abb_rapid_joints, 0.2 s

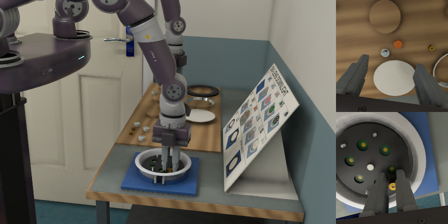R joints -15 54 32 66 0 27 103, 491 -74 49, 0 0 -100, 100 3 0, 17. L joints 32 40 15 109 2 16 -44, 370 377 140, 1 -1 -100, 18 98 -1, 72. Torso joints 807. Base. Camera 718 -951 553, -25 90 -36, 96 28 4
T_ROB_R: MoveAbsJ [-14.8,54.3,32.0,66.5,0.2,27.3,103.1], vmax, fine, tool0;
T_ROB_R: g_MoveTo 16.6;
T_ROB_L: MoveAbsJ [31.7,40.0,14.7,109.1,2.3,16.1,-44.5], vmax, fine, tool0;
T_ROB_L: g_MoveTo 72.5;
Set_torso [806.5];
Set_base [0.0,0.0,0.0];

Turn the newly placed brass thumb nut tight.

T_ROB_R: MoveAbsJ [-14.7,53.3,32.8,67.5,0.5,26.4,73.3], vmax, fine, tool0;
